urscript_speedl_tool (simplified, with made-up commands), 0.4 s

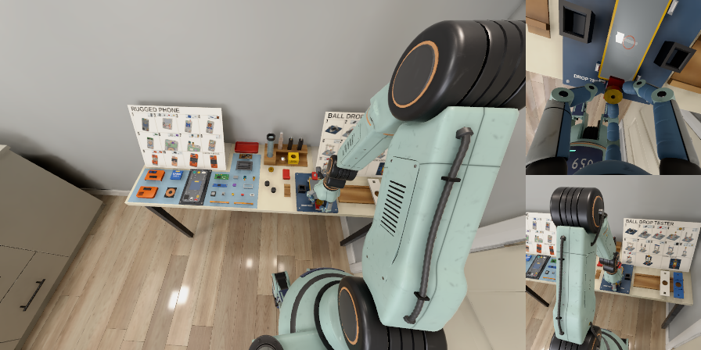R 243 690 315, 0 100 0, 96 0 -28, 32, tips 0 -24 147, 21 12 146, -21 12 146. Base. Camera 744, 0 84 55, 100 0 0

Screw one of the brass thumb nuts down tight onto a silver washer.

speedl(in_tool([0.000, 0.000, 0.000, 0.00, 0.00, -2.11]), a=5)
rq_move(197)
set_thumb([0.000, 0.000, 0.000])
set_index([0.000, 0.000, 0.000])
set_middle([0.000, 0.000, 0.000])
set_base([0.000, 0.000, 0.000])
